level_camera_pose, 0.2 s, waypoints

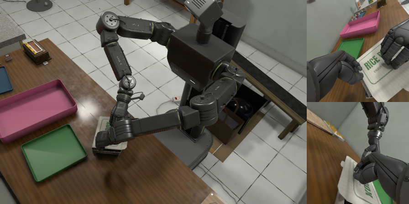R -65 922 618, -8 88 -46, -17 -47 -87, 2, tips 13 36 102, 17 50 104, 3 51 104, -11 53 102, -23 54 92. L -110 902 528, 11 98 16, 98 -9 -16, 7, tips 12 -29 103, 17 -46 103, 3 -50 104, -11 -51 102, -23 -52 92. Base. Camera 994, 7 76 64, 100 -9 0
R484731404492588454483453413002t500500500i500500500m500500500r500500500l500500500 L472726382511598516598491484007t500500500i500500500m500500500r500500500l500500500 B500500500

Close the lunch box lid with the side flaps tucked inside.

R484730405493588454484453413014t500489503i501501501m500502501r500499500 L472727384523596515597478488005t501500500i500497501r500499500l500499500 B500500499
